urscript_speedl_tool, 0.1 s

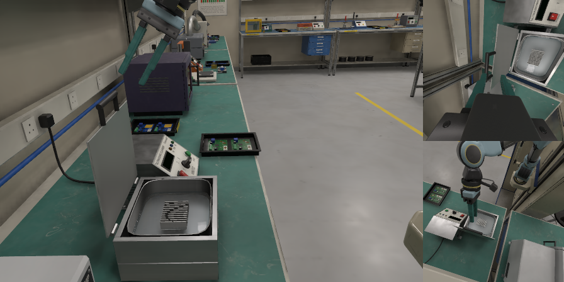R -159 122 619, -53 83 -15, 84 54 0, 32. Camera 1395, -1 40 91, 100 3 0

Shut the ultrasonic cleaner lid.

speedl(in_tool([0.005, -0.050, 0.157, 0.08, -0.01, 0.03]), a=5)
rq_move(152)
